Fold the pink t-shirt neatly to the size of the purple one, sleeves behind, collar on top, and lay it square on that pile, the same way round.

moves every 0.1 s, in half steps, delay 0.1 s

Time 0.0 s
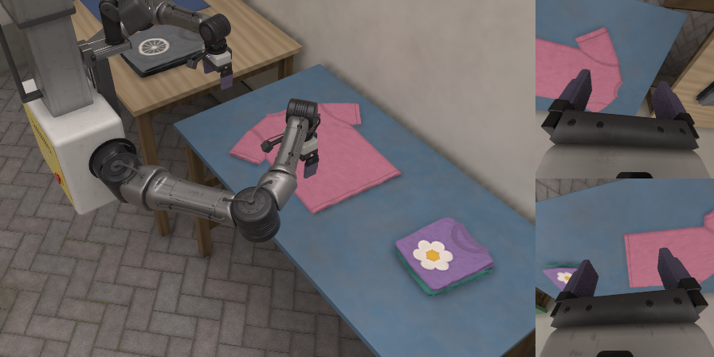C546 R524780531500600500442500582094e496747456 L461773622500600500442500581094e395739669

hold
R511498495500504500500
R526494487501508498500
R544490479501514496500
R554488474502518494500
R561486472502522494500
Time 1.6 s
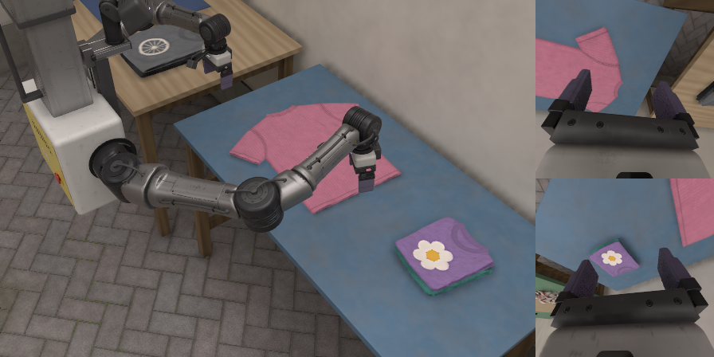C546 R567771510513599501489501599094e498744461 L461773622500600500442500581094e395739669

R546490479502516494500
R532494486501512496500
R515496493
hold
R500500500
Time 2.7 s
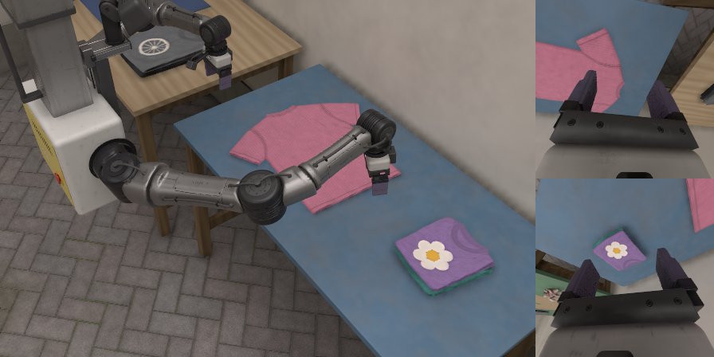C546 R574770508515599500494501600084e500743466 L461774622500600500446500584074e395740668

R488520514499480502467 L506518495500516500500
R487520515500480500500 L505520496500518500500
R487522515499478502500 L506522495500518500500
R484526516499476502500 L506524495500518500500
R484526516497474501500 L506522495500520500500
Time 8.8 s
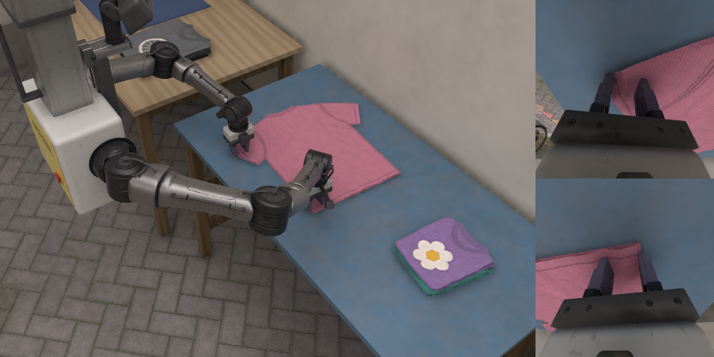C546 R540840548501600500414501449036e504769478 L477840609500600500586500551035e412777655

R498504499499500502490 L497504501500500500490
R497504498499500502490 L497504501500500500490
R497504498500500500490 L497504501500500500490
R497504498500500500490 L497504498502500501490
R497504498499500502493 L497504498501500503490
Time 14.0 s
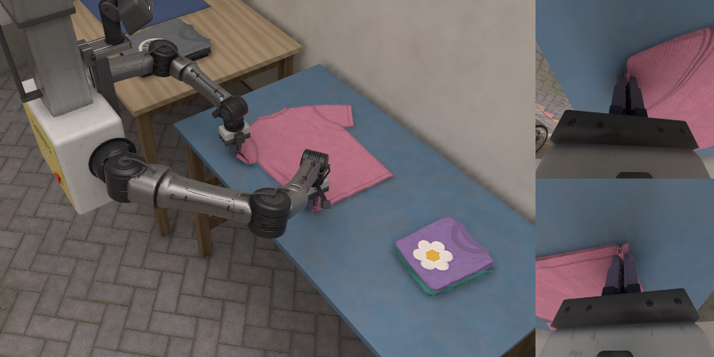C546 R536838546500600500414500448004e504768476 L473838607500600500586500551004e410776657

R470496487 L467496484
R466500486500498500500 L463500484499498502500
R464500485 L459500482
R463500484500498500500 L458500480
R463500484 L458502480500498500500
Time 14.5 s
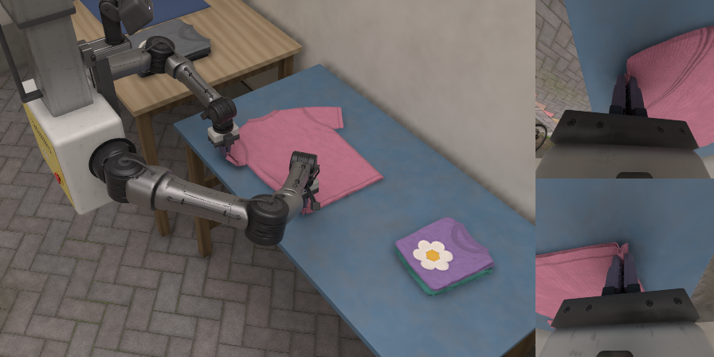C546 R528837543500600500415500447004e502767470 L464836603500600500585500553004e407775660

R461502485499498502500 L457502478
R460502484499498502500e493492475 L456500479499498502500
R460500484500496500500 L454500478501498503500
R460498484 L454500478
R459500482 L455500476500498500500
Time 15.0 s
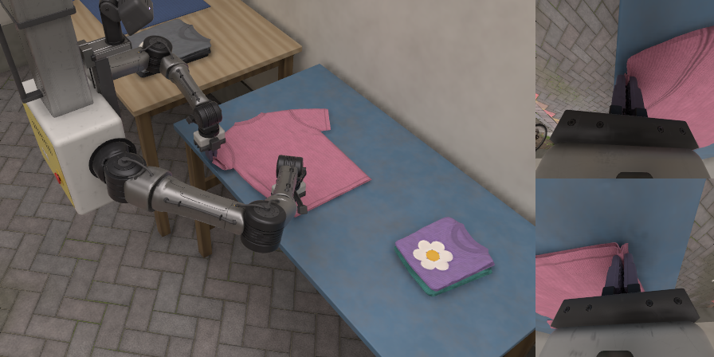C546 R518837539500600500416500445004e500766463 L452837598500600500584500554004e405776662

R459502482500498500500 L456500479
R460502484 L457500482499498502500e494498505
R461500485499498502500 L458500480499498502500
R464500485499498502500 L459500482500498500500
R464500485 L460500480500498500500
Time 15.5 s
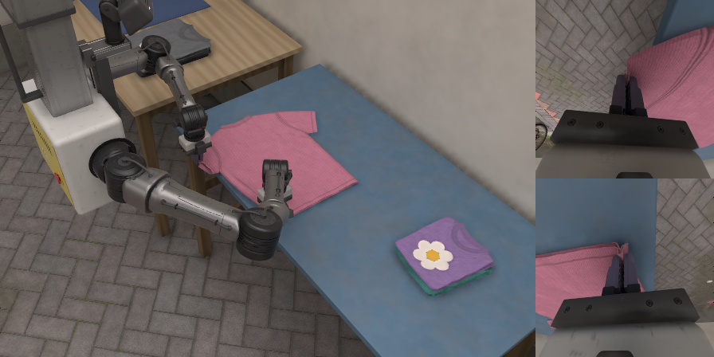C546 R507837535500600500417500444004e498766458 L441837593500600500583500556004e403777664

R466500486500498500500 L462500481
R468500487502498501500 L464500482499498502500
R472500488 L467500484500498500500
R474500489500498500500 L471500485500498500500
R475500490 L475500487
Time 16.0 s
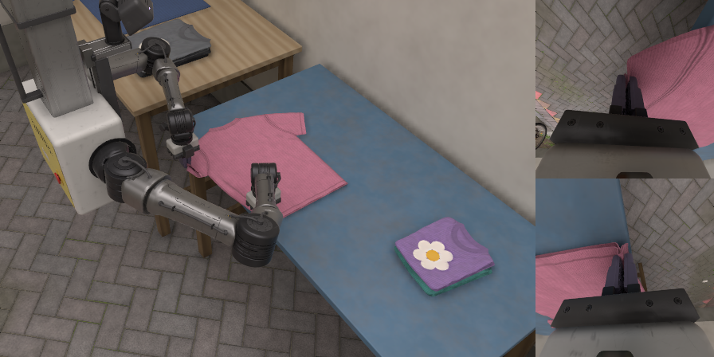C546 R499837531500600500418500443004e495767453 L432836588500600500582500557004e402779664

R479502492 L478502490
R489502495 L485500494
R497500498
L500500500
hold
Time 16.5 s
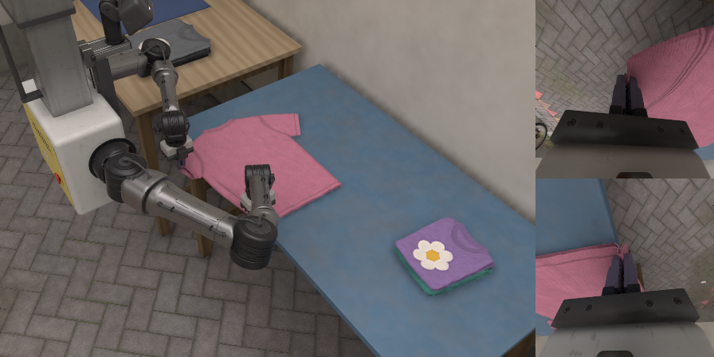C546 R496837530500600500418500442004e494767452 L428837586500600500582500558003e402780663

hold
hold
R500498500 L502490501
R502496501 L505480503
R503494502 L510474507
R503494502 L512472508
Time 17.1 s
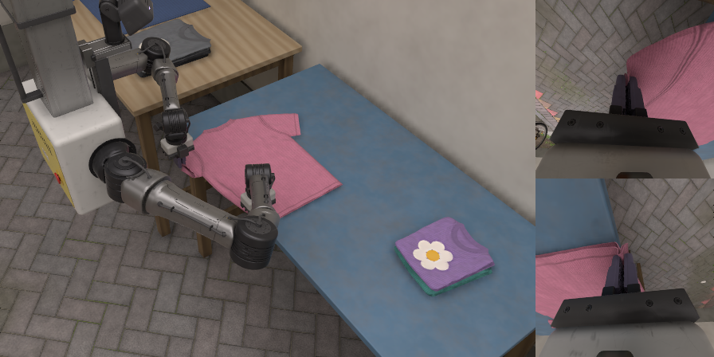C546 R496837530500600500418500442004e494767452 L428834587500600500582500558003e402779664

R503494502 L513472509500498500500
R505492503 L516472511
R505492503 L520470514
R507492505 L520468516
R507492505498498503500 L524468519498500503500
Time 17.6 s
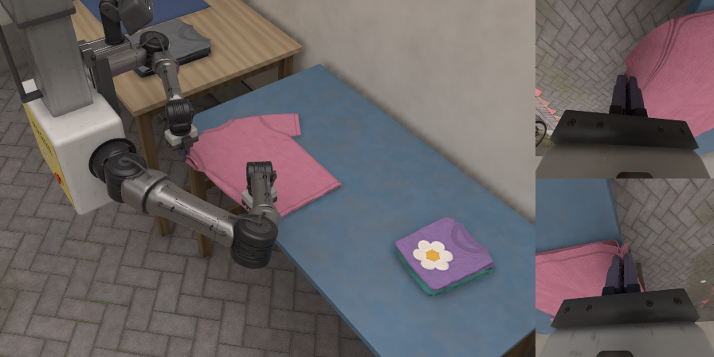C546 R497835531500600500418500442004e495766452 L433827590500600500581500558003e402773665

R505492506495498507500 L525470520495500507500
R507492507493500510500e511488520 L530470521493500510500
R508494506492500512500e511488522 L531470522492500512500
R509492504488500514500e511494522 L533470523490500515500
R509492504488500514500 L535472524490500515500
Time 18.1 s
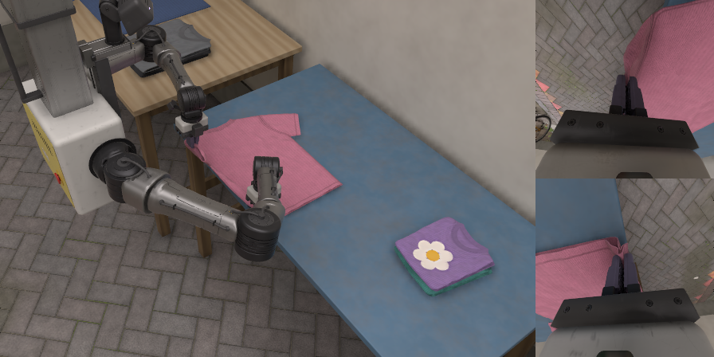C546 R499833532492600495419491442004e497764456 L440818595492600495581509558003e401768667

R508494506490500515500 L535474527488500514500
R507496507490500515500 L537478528488500514500
R508494506489500516500 L538480529490500515500
R510492507487500515500 L541484528490500515500
R510494507488500514500 L543492530490500515500
